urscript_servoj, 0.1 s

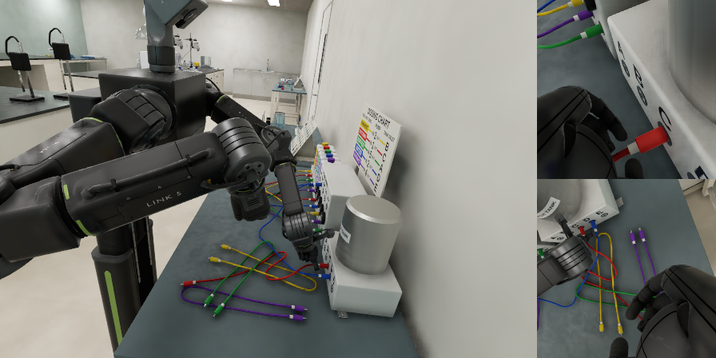R joints -39 77 51 131 119 -81 95, 322 -250 367, -24 92 -32, 42 -19 -89, 11, tips 14 23 90, 15 56 92, 5 36 63, -9 34 55, -18 33 50. L joints 68 -11 -115 55 -124 81 2, 524 -58 39, 40 -23 -89, -1 -97 25, 11, tips 14 -23 91, 14 -56 92, 6 -37 62, -9 -34 55, -18 -33 50. Torso joints 872. Base. Camera 363 -747 628, -2 91 -41, 99 6 9
servoj([-0.6843, 1.3395, 0.8836, 2.2790, 2.0784, -1.4138, 1.6529]) # right
rq_move(220) # right
set_thumb([0.014, 0.023, 0.090]) # right
set_index([0.015, 0.056, 0.092]) # right
set_middle([0.005, 0.036, 0.063]) # right
set_ring([-0.009, 0.034, 0.055]) # right
set_little([-0.018, 0.033, 0.050]) # right
servoj([1.1822, -0.1952, -2.0063, 0.9668, -2.1573, 1.4137, 0.0317]) # left
rq_move(220) # left
set_thumb([0.014, -0.023, 0.091]) # left
set_index([0.014, -0.056, 0.092]) # left
set_middle([0.006, -0.037, 0.062]) # left
set_ring([-0.009, -0.034, 0.055]) # left
set_little([-0.018, -0.033, 0.050]) # left
set_torso([0.872])
set_base([0.000, 0.000, 0.0000])

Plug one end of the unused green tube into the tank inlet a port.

servoj([-0.6841, 1.3390, 0.8844, 2.2801, 2.0784, -1.4142, 1.6538]) # right
set_middle([0.005, 0.036, 0.062]) # right
set_little([-0.017, 0.033, 0.050]) # right
servoj([1.2870, -0.1492, -2.0915, 1.2097, -2.0942, 1.4238, 0.1450]) # left
set_index([0.014, -0.057, 0.092]) # left
set_middle([0.006, -0.036, 0.062]) # left
set_little([-0.017, -0.033, 0.050]) # left
